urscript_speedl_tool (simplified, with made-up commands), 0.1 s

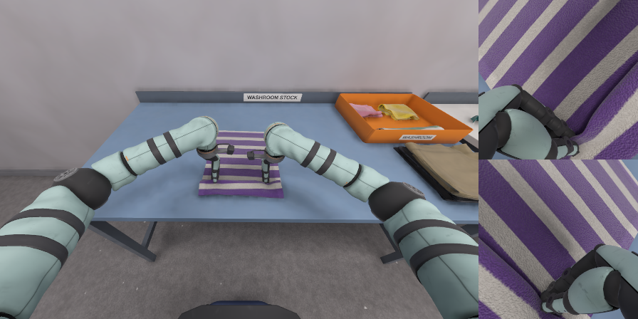R 96 474 350, -1 90 -44, 2 44 90, 0, tips 12 35 106, 18 40 105, 4 39 106. L -87 465 345, -1 84 -55, -2 -55 -84, 0, tips 14 -30 105, 18 -43 106, 3 -41 105. Base. Head 0 34. Camera 1295, 0 73 69, 100 0 0

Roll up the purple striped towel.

right: speedl(in_tool([0.000, 0.000, 0.000, 0.00, 0.00, 0.00]), a=5)
right: rq_move(255)
right: set_thumb([0.028, 0.120, -0.090])
right: set_index([-0.013, -0.073, -0.061])
right: set_middle([0.003, -0.031, -0.030])
left: speedl(in_tool([0.000, 0.000, 0.000, 0.00, 0.00, 0.00]), a=5)
left: rq_move(255)
left: set_thumb([0.000, 0.000, 0.000])
left: set_index([0.000, 0.000, 0.000])
left: set_middle([0.000, 0.000, 0.000])
set_base([0.000, 0.000, 0.00])
set_head([0.00, 0.00])
